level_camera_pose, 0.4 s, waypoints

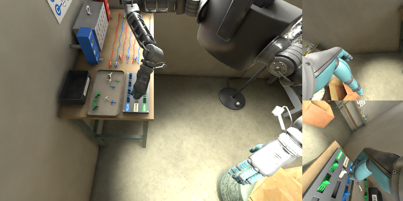R -43 642 399, -42 91 -1, -9 -6 -99, 6, tips 15 32 125, 15 62 125, 6 43 74, -10 40 66. L 340 513 66, 0 100 0, 79 0 62, 96, tips 15 12 123, 21 -106 124, 4 -106 125, -13 -107 122. Camera 700, 5 87 50, 100 -5 0
R489660350458591499491494401006t500500500i500500500m500500500r500500500 L585628266500600500579500562096t500500500i500500500m500500500r500500500

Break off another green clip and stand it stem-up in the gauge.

R454660355437578499492492401006
